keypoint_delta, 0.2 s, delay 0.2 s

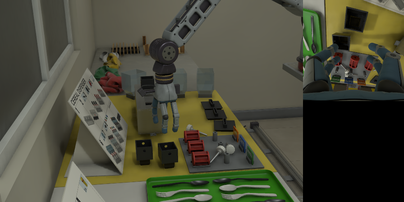R 27 511 1238, -1 100 0, -30 0 95, 74, tips 18 -45 147, 18 45 146, -18 45 147, -18 -45 147. Base. Camera 649, -1 33 95, 100 4 0

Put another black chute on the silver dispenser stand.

R506530455491500492511501506t500500500i500501500m500501500r500500500 B500500500
